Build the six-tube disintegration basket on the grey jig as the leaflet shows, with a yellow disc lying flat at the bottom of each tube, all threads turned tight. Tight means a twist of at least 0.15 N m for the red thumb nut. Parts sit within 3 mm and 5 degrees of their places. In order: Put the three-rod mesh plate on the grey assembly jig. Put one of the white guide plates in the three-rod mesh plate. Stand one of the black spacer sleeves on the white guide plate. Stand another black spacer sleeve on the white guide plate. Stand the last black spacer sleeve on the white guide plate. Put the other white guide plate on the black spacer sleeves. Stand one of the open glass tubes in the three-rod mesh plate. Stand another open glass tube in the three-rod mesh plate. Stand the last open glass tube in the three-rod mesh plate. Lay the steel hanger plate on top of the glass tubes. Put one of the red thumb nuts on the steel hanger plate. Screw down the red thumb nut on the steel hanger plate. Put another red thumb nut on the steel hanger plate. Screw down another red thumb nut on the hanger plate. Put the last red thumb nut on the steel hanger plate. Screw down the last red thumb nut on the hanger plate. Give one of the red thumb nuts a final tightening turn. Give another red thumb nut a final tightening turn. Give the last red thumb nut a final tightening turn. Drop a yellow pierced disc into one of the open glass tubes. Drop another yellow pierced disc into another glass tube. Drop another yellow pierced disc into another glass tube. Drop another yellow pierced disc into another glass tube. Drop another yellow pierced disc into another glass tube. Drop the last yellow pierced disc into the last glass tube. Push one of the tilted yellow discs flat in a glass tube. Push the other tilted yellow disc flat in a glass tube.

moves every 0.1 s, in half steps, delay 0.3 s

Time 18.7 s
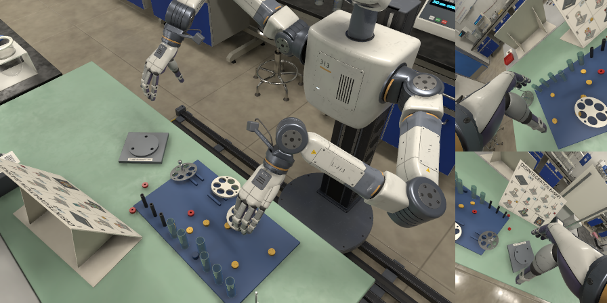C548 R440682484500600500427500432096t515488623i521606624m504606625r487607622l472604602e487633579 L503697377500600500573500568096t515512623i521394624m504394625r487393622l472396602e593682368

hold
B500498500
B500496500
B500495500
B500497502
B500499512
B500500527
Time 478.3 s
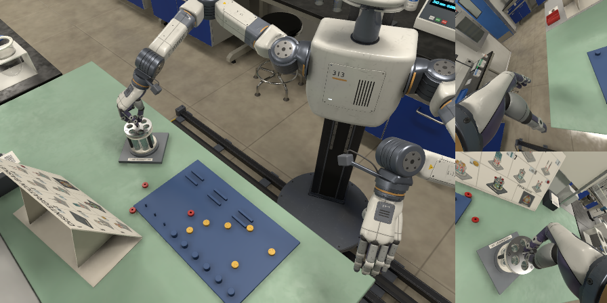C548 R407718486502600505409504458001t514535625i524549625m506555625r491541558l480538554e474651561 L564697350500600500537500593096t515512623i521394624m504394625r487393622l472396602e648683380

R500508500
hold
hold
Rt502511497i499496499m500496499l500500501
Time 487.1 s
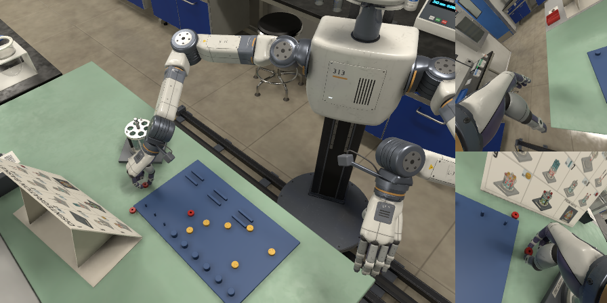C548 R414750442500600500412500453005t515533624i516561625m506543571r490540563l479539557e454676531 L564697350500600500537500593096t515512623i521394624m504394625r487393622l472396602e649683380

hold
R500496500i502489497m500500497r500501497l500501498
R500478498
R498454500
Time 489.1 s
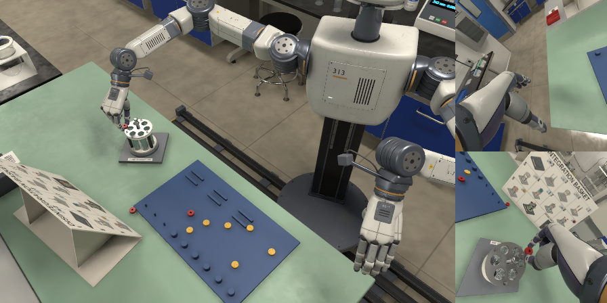C548 R398718481500600500461499408005t515533624i516562625m506545562r490543556l478541551e467659556 L564697350500600500537500593096t515512623i521394624m504394625r487393622l472396602e649683380

hold
R500502500
R500504502
R500506504
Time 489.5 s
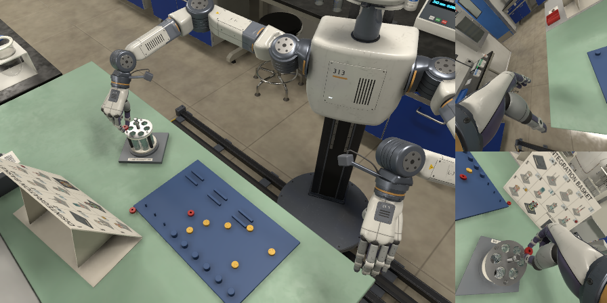C548 R398719482500600500462500407005t515533624i516562625m506545562r490543556l478541551e467659555 L564697350500600500537500593096t515512623i521394624m504394625r487393622l472396602e649683380

R498508504
R498510502
R500510500
R502510500
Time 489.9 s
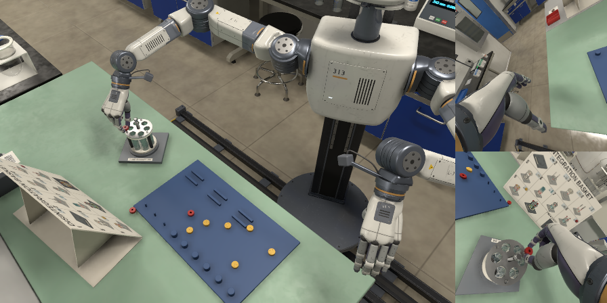C548 R397720482500600500462500408005t515533624i516562625m506545562r490543556l478541551e467659555 L564697350500600500537500593096t515512623i521394624m504394625r487393622l472396602e649683380

R500510500
hold
R500498500
hold
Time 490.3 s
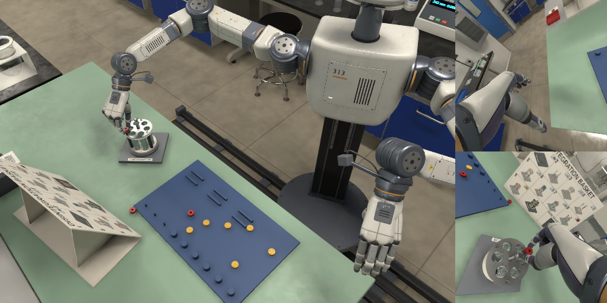C548 R397722482500600500462500408005t515534624i516562625m506545562r490543556l478541551e467659555 L564697350500600500537500593096t515512623i521394624m504394625r487393622l472396602e649683380

Rt503511497
hold
hold
hold
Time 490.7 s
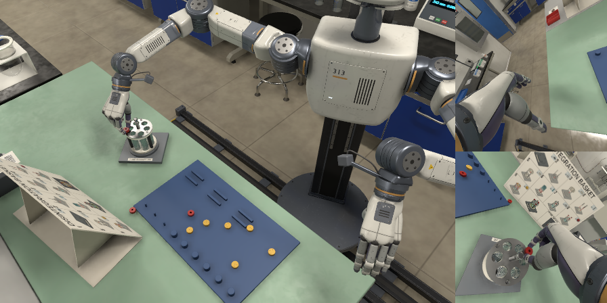C548 R397722482500600500462500407005t515533624i516562625m506545562r490543556l478541551e467660555 L564697350500600500537500593096t515512623i521394624m504394625r487393622l472396602e649683380

Rt501511497m500500501
Rt500500499i500500499m500500502r500499501l500500501
Rt500495500i500505500r500499502l500499502
Rt497496500i503504500m500500502r500499503
Rt492499500i508501500m500500502l501499502
Rt488504500i512496500m500499502r500500502l501500502
Rt489506500i511494500m500500502
Rt495508500i504493500m500500502r500500501
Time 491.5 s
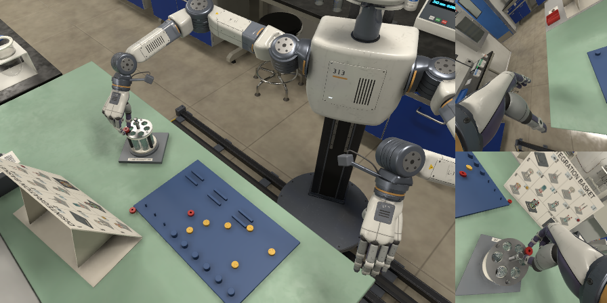C548 R397722482500600500462500407010t515530624i517566625m507545564r490542558l478541553e467659555 L564697350500600500537500593096t515512623i521394624m504394625r487393622l472396602e649683380

Rt503510499i497491498r500500501l500500501
Rt509512499i494488497
Rt512508499m500500501r500500501
Ri496492498
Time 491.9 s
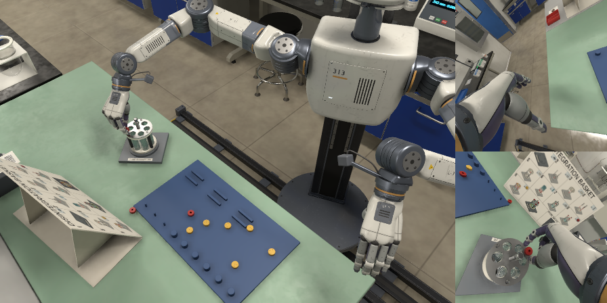C548 R397722482500600500462500408002t502535624i529560626m506545567r490542560l479541555e467659555 L564697350500600500537500593096t515512623i521394624m504394625r487393622l472396602e649683380

Ri495492497
Rt510508497l500500501
Rt511509497i495491496
Rt511510496i495490495
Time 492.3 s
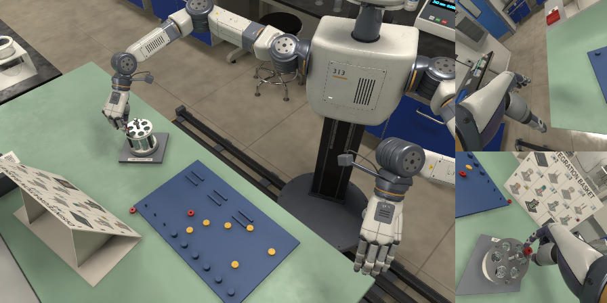C548 R397722482500600500462500408000t506538625i526558626m506545568r490542561l478540556e467659555 L564697350500600500537500593096t515512623i521394624m504394625r487393622l472396602e649683380

Rt512511496i495490496l501500500
Ri496489496
Rt510513496
Rt505500500i498500500
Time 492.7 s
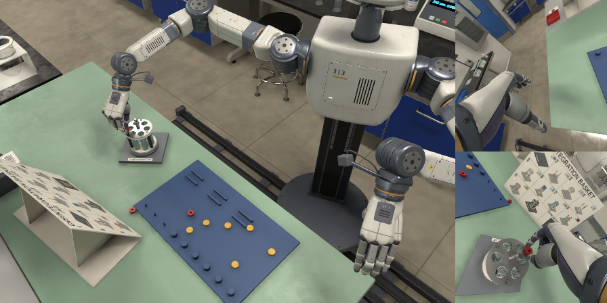C548 R397722482500600500462500407003t509535624i520561626m506545568r490542561l478540556e467660555 L564697350500600500537500593096t515512623i521394624m504394625r487393622l472396602e649683380

Rt503498500i499503500m500500501
Rt502496500i499504500
Rt500497499i501503499r500500501
Rt494499500i506501500
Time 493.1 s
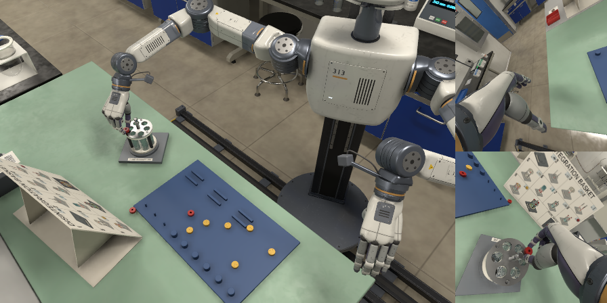C548 R397722482500600500462500407006t515533625i516563626m507545568r490542561l479540556e467660555 L564697350500600500537500593096t515512623i521394624m504394625r487393622l472396602e649683380

Rt488503500i511498500
Rt486506500i512494500
Rt492507499i508493499
Rt500509499i501492499
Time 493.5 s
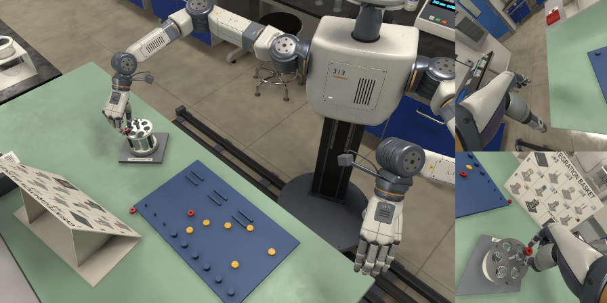C548 R397722482500600500462500407011t513529625i519566626m507545569r490542562l479540556e467659555 L564697350500600500537500593096t515512623i521394624m504394625r487393622l472396602e649683380

Rt507511499i495489498
Rt510512498i494488497
Rt511508499i495492497
hold
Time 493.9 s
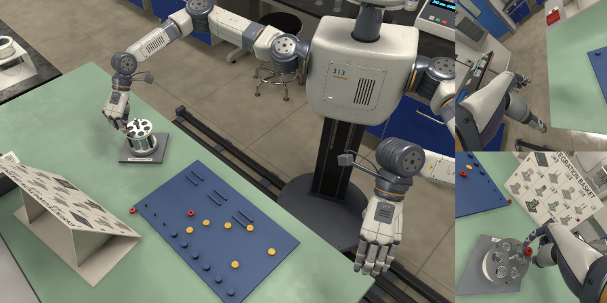C548 R397722482500600500462500407000t503537624i529559625m507545569r490542562l479540556e467659555 L564697350500600500537500593096t515512623i521394624m504394625r487393622l472396602e649683380

R498502500t510508498i495492497
Rt511509497i495491496
Rt511510496i495491496
Rt511512496i495490496
